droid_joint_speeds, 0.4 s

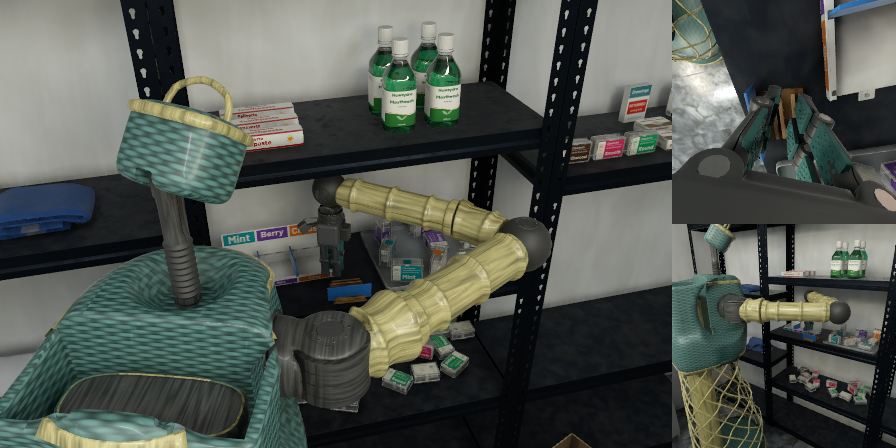R joints 90 47 91 117 -89 -91 -12, 648 -140 84, 0 0 -100, 99 -14 0, 19. Torso joints 735. Base. Camera -702 -350 1046, 85 12 -52, 13 -99 -3

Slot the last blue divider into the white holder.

[0.00, 0.24, -0.01, 0.20, -0.02, 0.00, -0.89, 0.83, -0.001, 0.000, 0.000, 0.000]
